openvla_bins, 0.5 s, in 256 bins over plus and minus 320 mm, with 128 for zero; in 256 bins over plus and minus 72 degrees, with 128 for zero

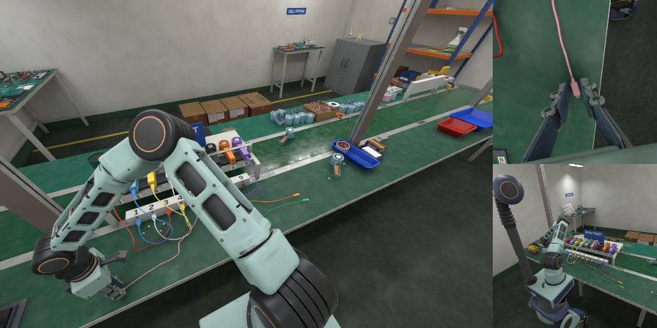R -410 398 582, 0 75 67, 66 50 -56, 23. Base. Camera 717, 0 -74 -67

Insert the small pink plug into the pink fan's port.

128 130 130 128 128 127 42 128 128 128
